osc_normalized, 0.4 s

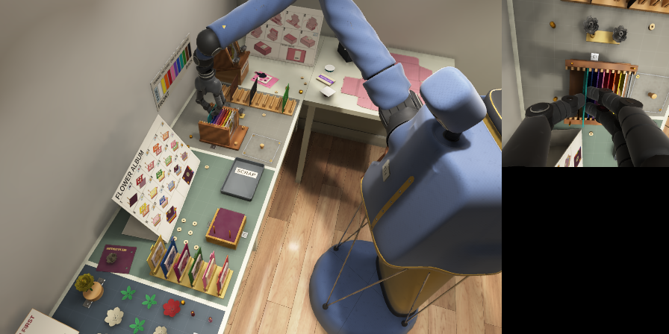R 751 -501 141, -4 1 -100, -95 31 4, 0, tips 0 -10 175, 15 9 177, -15 8 177. Base. Camera 625 655 1204, -2 -62 -78, -100 3 1

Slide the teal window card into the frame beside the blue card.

[-0.003, 0.007, -0.039, 0.000, 0.000, 0.000, 1.00, 0.000, 0.000, 0.000, 0.000, 0.000, 0.000, 0.000, 0.000, 0.000, 0.000, 0.000, 0.000]
